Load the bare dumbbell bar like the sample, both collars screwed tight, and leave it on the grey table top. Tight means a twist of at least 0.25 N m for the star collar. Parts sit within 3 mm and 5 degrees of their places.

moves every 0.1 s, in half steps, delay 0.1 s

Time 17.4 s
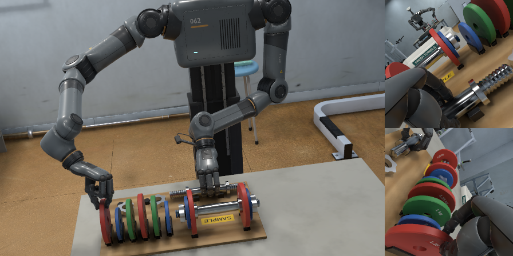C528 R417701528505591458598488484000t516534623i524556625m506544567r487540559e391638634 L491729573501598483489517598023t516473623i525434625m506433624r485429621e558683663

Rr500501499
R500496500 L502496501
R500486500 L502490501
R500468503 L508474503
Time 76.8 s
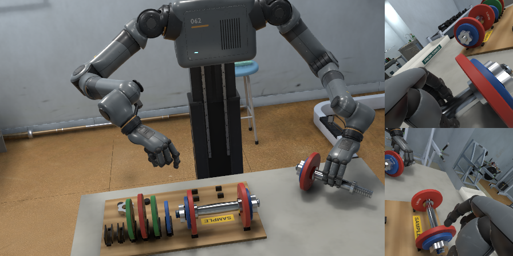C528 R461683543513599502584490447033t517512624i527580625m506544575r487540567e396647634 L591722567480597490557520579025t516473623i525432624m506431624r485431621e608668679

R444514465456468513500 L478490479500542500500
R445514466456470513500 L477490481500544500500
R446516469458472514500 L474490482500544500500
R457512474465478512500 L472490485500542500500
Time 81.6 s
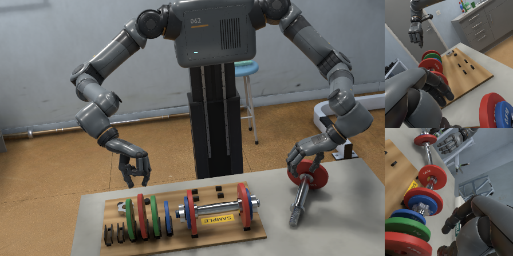C528 R444687531504591458598488484010t517528624i525565625m506544575r487540567e395648638 L566702557479597508597520516043t517483623i526424624m506424625r485424621e608656639

L496496499490442498500
L496498499491442496500
L496500499492442494500
L494500498490442493500
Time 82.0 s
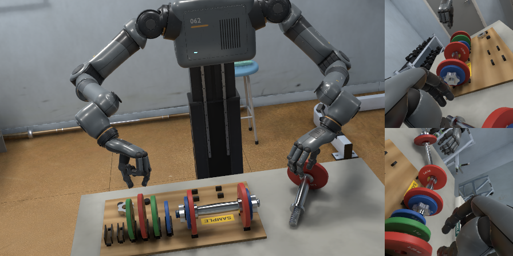C528 R443687531504591458598488484011t517527624i525565625m506544575r487540567e395648638 L566701556482598492582520554043t517483623i526424624m506424625r485424621e613661656

L494500498490442493500
R500500500 L492500497493442493500
L493500495494442491500
L493500495495442489500e420558527
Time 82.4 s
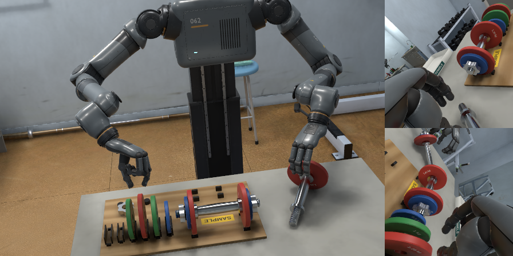C528 R443687531504591458598488484011t517527624i525565625m506544575r487540567e395648638 L565701555493598481553520583043t517483623i526424624m506424625r485424621e609668668

L493500495495440489500
L495500494496440488500
L493502493498442486500
L493504493499442487500
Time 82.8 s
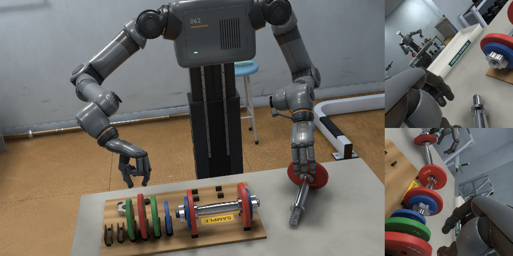C528 R443687531504591458598488484011t517527624i525565625m506544575r487540567e395648638 L565701554509597478515521597043t517483623i526424624m506424625r485424621e591679672

L493504493502442487500e425518471
L493504493504442488500e460504452
L491508491505440489500e486492436
L494514491505440489500e490486427
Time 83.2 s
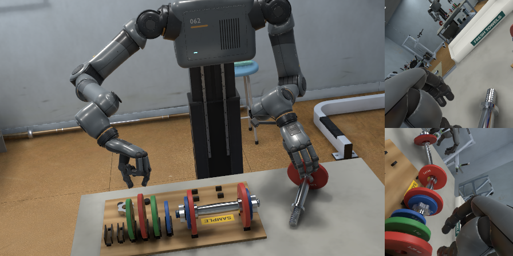C528 R443687531504591458598488484011t517527624i525565625m506544575r487540567e395648638 L564701553524596486474520595043t517483623i526424624m506424625r485424621e577682667

L496518492505442489500e489482421
L496522492507442490500e491476415
L497524490509442491500e477474418
L500526490507444493500e453476428
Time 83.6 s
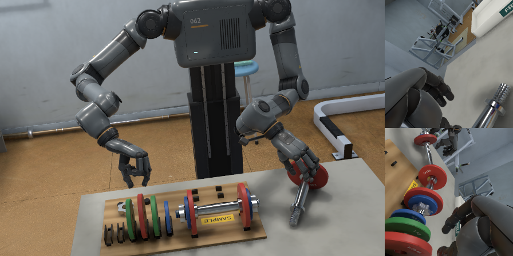C528 R443687531504591458598488484011t517527624i525565625m506544575r487540567e395648638 L563706552534594503438520576043t517483623i526424624m506424625r485424621e575678650

L499528492507446493500
L497524493506456495500
L498518496505470496500
L501512498503482500500
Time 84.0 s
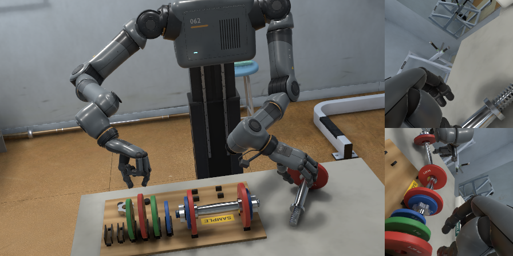C528 R443687531504591458598488484011t517527624i525565625m506544575r487540567e395648638 L563711551533592521415520548043t517483623i526424624m506424625r485424621e563672635

hold
hold
hold
hold
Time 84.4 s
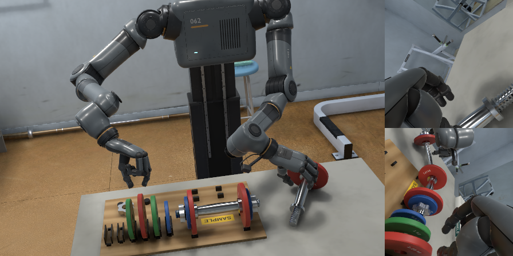C528 R443687531504591458598488484011t517527624i525565625m506544575r487540567e395648638 L563712551532592523413519545043t517483623i526424624m506424625r485424621e562672634

hold
hold
R502502497
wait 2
R498500499
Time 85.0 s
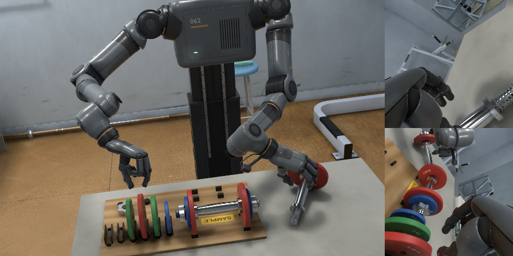C528 R444688530504591458598488484011t517527624i525565625m506544575r487540567e395648637 L563712551532592523413519546043t517483623i526424624m506424625r485424621e562672634

hold
hold
R502506501 L500506500501500498500
R502516501 L502516501
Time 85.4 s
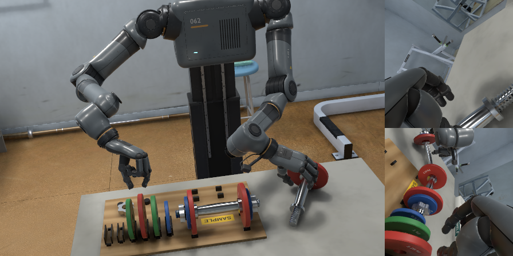C528 R444688530504591458598488484011t517527624i525565625m506544575r487540567e395648637 L563712551532592523413519546043t517483623i526424624m506424625r485424621e562672634

R500528500 L502528501503500500500
R500534500 L503536502503500500500
R502538501 L503538502503500500500
R500536503 L503540502503500500500
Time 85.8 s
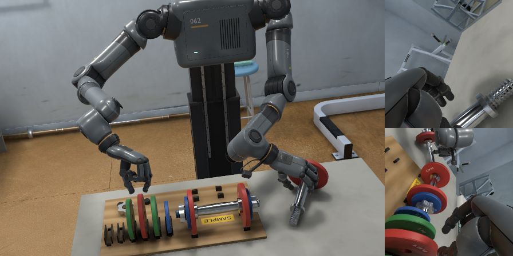C528 R444693530504591458598488484011t517527624i525565625m506544575r487540567e396650637 L564717551533591524413519546043t517483623i526424624m506424625r485424621e561672634

R500530500 L502540501
R500526500 L500538500
R500520500 L500536503
R500514497 L502536501
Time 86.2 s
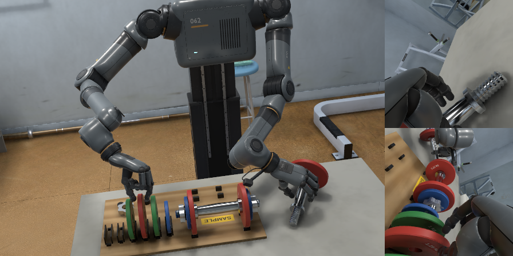C528 R444700531504591458598488484011t517527624i525565625m506544575r487540567e398652637 L564725551531592524413518546043t517483623i526424624m506424625r485424621e560672634

L498524499
R498502499 L499516502
L500514503
R500502497 L500512503506498487500
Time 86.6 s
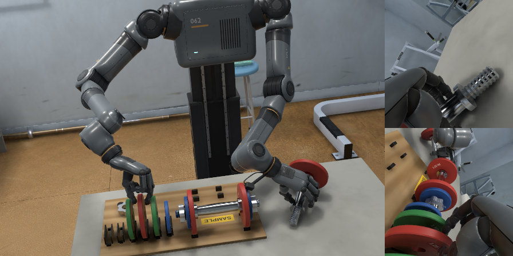C528 R444701531504591458598488484011t517527624i525565625m506544575r487540567e398653637 L564729551529593523413516546043t517483623i526424624m506424625r485424621e559672635

L500510503
hold
hold
hold
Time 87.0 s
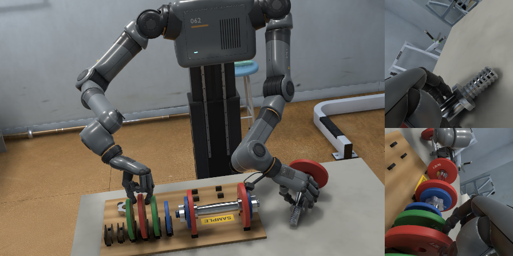C528 R444701531504591458598488484011t517527624i525565625m506544575r487540567e398653638 L564730551529593522413516546043t517483623i526424624m506424625r485424621e559672635

hold
R498502496
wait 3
R500504497t500505500i499495500 L499508502509496491500t500495500i500504500m500506499r500505500
L499506502508496499500
Rt500505500i499494500 L497502500507496500500i500504501m500505500r500505500
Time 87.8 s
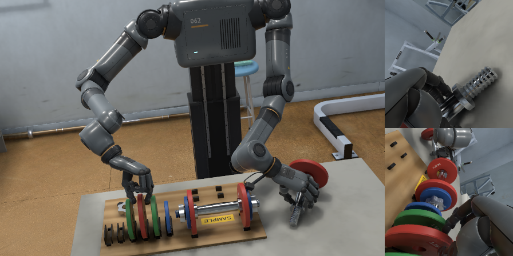C528 R444701530504591458598488484009t517528624i525564625m506544575r487540567e399653637 L564730551528593523412515546041t517482623i526425624m506425625r485425621e559672635

R502502497t500504500i499494500 L500498500506496502500t500497500i500504500m500504500r500505500
Rt500504500i499494500 L502498501504496501500t500497500i500505500m500504500r500505500
Rt501505499i500494498 L502498501502498501500t500497500i499505500m500505500r500505500
Rt502517494i499485493m500500497r500500498 Lt500497500i500504500m500504500r500505500
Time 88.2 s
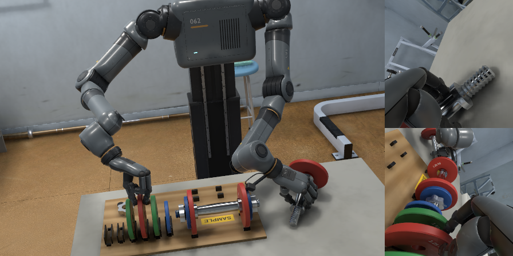C528 R444702530504591458598488484002t516532624i524558626m506544575r487540567e399653637 L563730551524593527411510545030t517477623i526431625m506432624r486432621e559671634

Rt504527489i498476487r500500497 Lt500496500i500505500m500505500r500501500
R500494500t504529487i498473485m500500497r500500497 Li500505500m500505500
R500486500t505529487i498472485m500500497r500500497 Lt500496500i500505500m500505500
R500468500m500500497r500500497 Lt500496500i500505500m500501500
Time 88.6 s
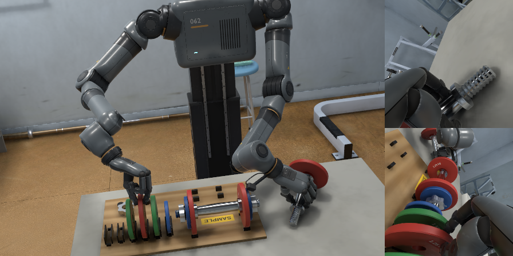C528 R444702530504591459598488484000t516534623i524557625m506544572r487540564e399653637 L563730551524593527411510544020t517473623i525437625m506438625r486433621e559671634

R501446506497500500500m500500497r500500497 L499498502t500496500i500505500m500499500
R500434524m500500497r500500497 L497496505496502502500t500496500i500501500
R501432554499500502500 L496492509492502504500t500496500i500500499
R504448588499500504500m500500497r500501497 L497488515488506506500t501492497i499509497m500504498r500502499
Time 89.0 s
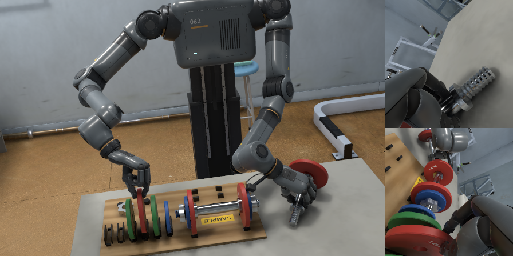C528 R444695531504591458598488484000t515535623i524557625m506544568r487540560e396650639 L563731551523594526411510545015t517469623i525439625m506438625r486434621e559672635

R509466609 L495484518484510506500t502482493i499516494m500508497r500504499
R527484612499498504500 L488482524484518506500t502474489i498521492m500510496r500505498
R550486599499498504500t509527488m500501498r500501499 L482478526484526506500e540524555
R586492573498498506500 L479480529485532504500m500507497r500504499e550520555
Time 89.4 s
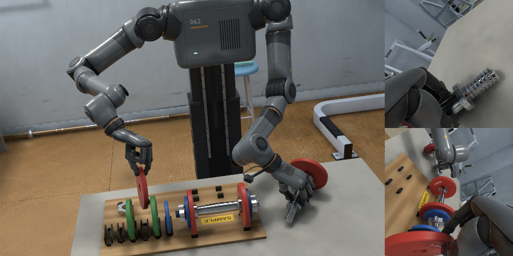C528 R446689551501591458598491484000t513535623i524556625m506544565r487541557e388645656 L561729553521597516414510551009t518466622i525441624m506440624r486435621e563677643

R616496550498498506500 L478482531488534504500i499517493e550516555
R635498534498498506500 L480480532489536505500
R640498530499498504500 L483480532489538505500
R636496530498500506500e566574448 L483482535489538505500
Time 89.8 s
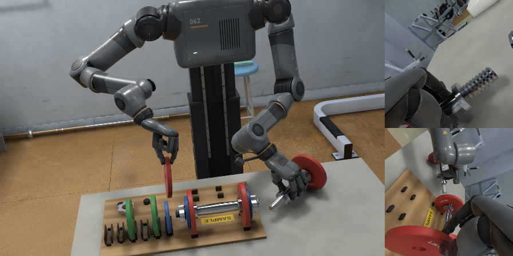C528 R467690562497590457599496485000t516535623i524557625m506545564r487542557e391650656 L556726558520598501429514569008t517466622i525442624m506441624r486435621e573680655

R630498531498500506500 L482484536489538505500
R622500528 L484484537491538506500
R610506524498498503500 L487484535491536506500
R595512518 L492486536493536507500i499516494r500505498
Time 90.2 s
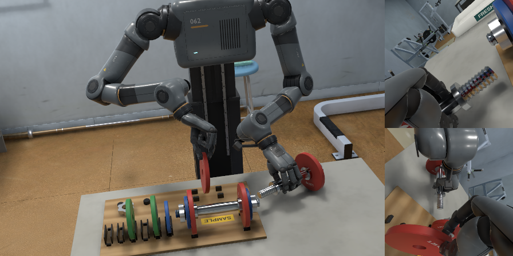C528 R495692567494590457599500485000t516535623i524557625m506545564r487542557e406664645 L553724564515598489450517585007t517465622i524442624m506441624r486435621e584681667

R583516514 L495486535493536507500
R574516513 L497484535493536507500e563474542
R567514513 L499484533493534507500e561470535
R551508511 L502486526494526505500e545474527
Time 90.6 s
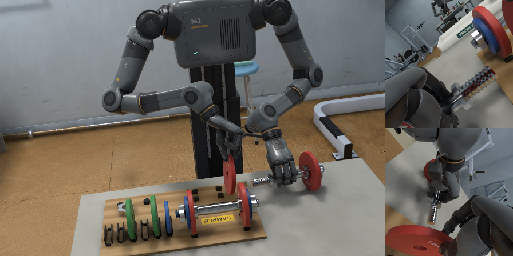C528 R513697570493590457599501485000t516535623i524557625m506545564r487542557e420672639 L551723571506598481474520595007t517466622i524442624m506442624r486436620e595677677

R533502509 L502490518497516505500e527482517
R514496505 L500492510e514490508
hold
L499492502498500499500
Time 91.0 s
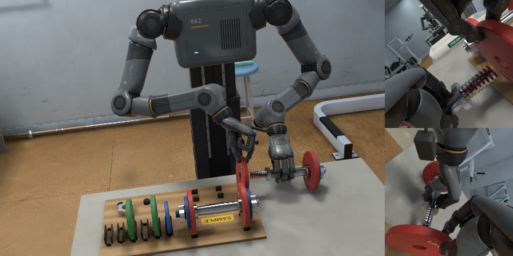C528 R522700571493590457599501485000t516535623i524557625m506545564r487542557e426674637 L551722575499598478486522597007t517466622i524442624m506442624r486436620e602673681

L500492503
L500492503
hold
hold
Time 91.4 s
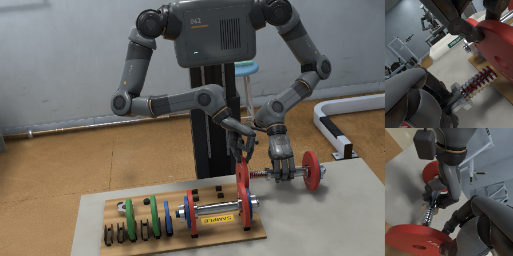C528 R521700570493590457599501486000t516535623i524557625m506545564r487542557e426674637 L551722574500597478486522597007t517466622i524442624m506442624r486436620e602673681

R503492507500502500500
R509492509500504500500
R515494510500504500500
R520494509500504500500
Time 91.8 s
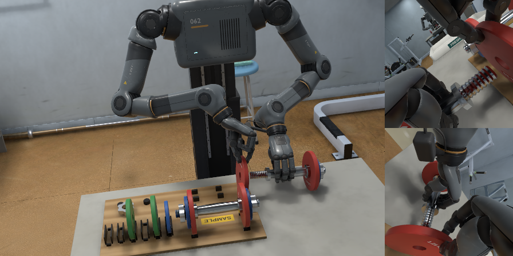C528 R522700571493590457599501484000t516535623i524557625m506545564r487542557e427674638 L551722574500597478486522597007t517466622i524442624m506442623r486436620e602673681

R520494509
R520492507
R521492508
R524494507
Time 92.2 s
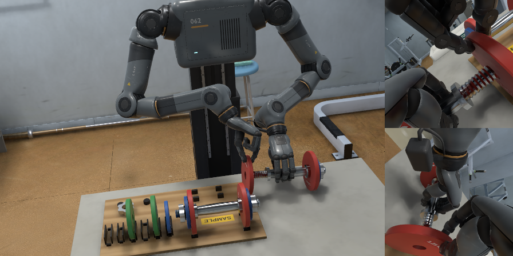C528 R526701572492590457598501482000t516535623i524557625m506545564r487542557e431675637 L551722574500597478486522597007t517466622i524442624m506442623r486436620e602673681

R529494508
R531492507e530508496
R529494508
R526494508
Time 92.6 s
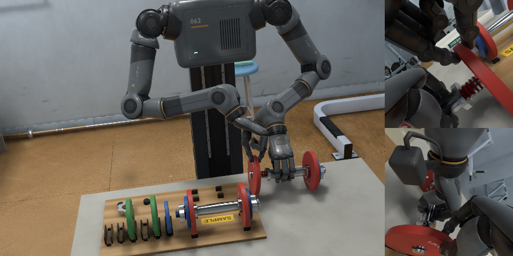C528 R532701572492590457598501482000t516535623i524557625m506545564r487542557e436677636 L551722574500597478486522597007t517466622i524442624m506442623r486436620e602673681

R517492507 L500492503499502502500
R510490507 L502490504
R504492505 L504488505499500504500
L505486503500500507500
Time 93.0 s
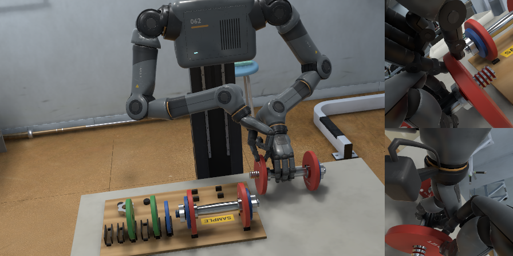C528 R536701573492590457598500482000t516535623i524557625m506545564r487542557e439677635 L551721574499597477487522597007t517466622i524442624m506442623r486436620e602672682

L505486503500500507500
Ri498471484r500501500 L505486503t504476490m500504498r500503499
R499496504 L505486503
L505486503
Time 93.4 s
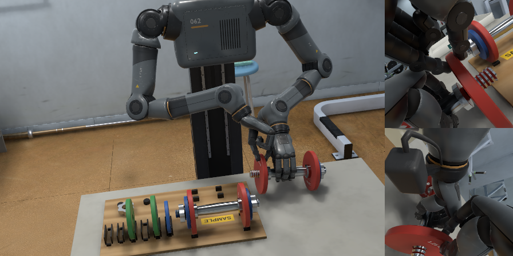C528 R537701573492590457598500482000t516535623i524557625m506545564r486542557e440677635 L551721575494597478486521597007t517466622i524442624m506442623r486436620e603672683

hold
hold
R499502504t504515495i499484493 L505486503499498502500
Rt500501500i500499500
Rt500499500i500501500 Lt503476490m500506497r500502500
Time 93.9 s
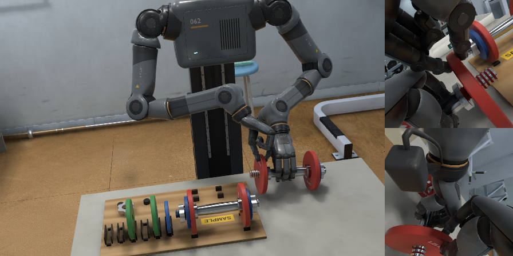C528 R536701573492590457598500482000t515534623i524557625m506545564r486543557e440677635 L551721575494597478485521597008t518466622i524442624m506442624r486436620e603672683

Rt500499500i500501500
Rt500499499i500501499
Rt500498499i500502499 L506482502497500500500
Rt501496500i500504499m500499504r500499504 Lr500503499
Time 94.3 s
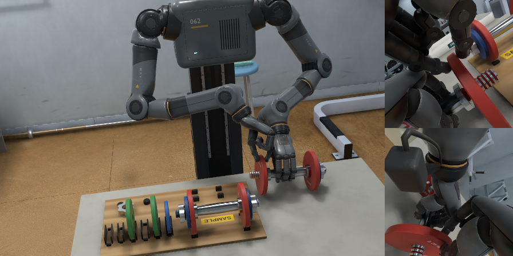C528 R536702573492590457598501482004t515532623i525560625m506545564r486543557e440677635 L551722575494597478485521597008t517466622i525442624m506442623r486436621e603672683

Rt501497501i500504500m500500506r500499505
Rt501498501i500502500m500500506r500499505
Rm500500506r500499505
R500492503t501500500m500499505r500499504
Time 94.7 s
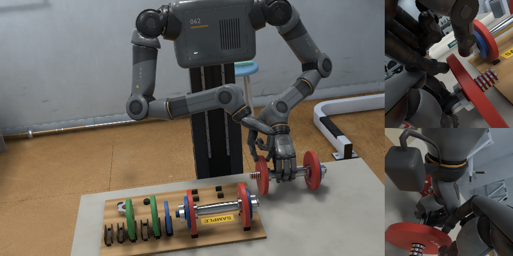C528 R536702573492590457598501482009t516529624i525564625m506544570r487542562e440677635 L552722575494597478485521597008t517466622i525442624m506442623r486436621e603672683

R502486504r500499504
R498476503m500500502 L502478501
R490466503
R473456503
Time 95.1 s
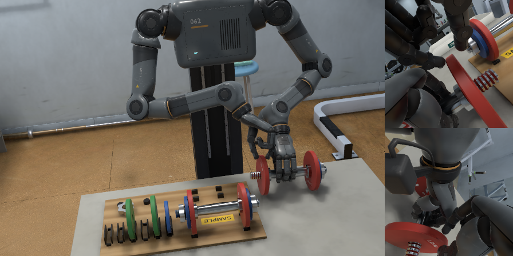C528 R536698572492590457598501482008t517529624i525564625m506544574r487540567e440677634 L552722575494597478485521597008t517466622i525442624m506442623r486436621e603672683

R448450500
R423450495499500502500 L504476501498500503500
R403454488 L506472502497500508500
R393462481498500506500 L508470503497500508500
